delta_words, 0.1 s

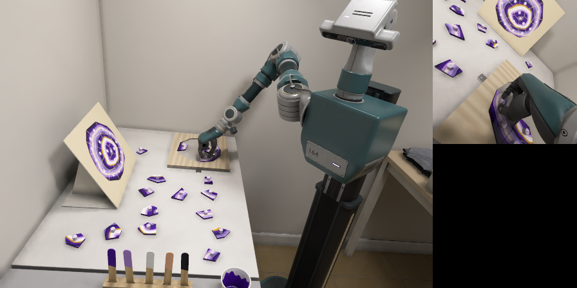R 23 676 1155, 0 100 -1, -98 0 -19, 6, tips 15 32 124, 16 62 125, 7 44 63, -10 43 56, -22 41 51. Base. Camera 1512, 5 47 88, 99 -10 0

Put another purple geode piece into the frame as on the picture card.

R up 4 open 2t500498500i499501500m500499506r500498504l500499503 B500500500
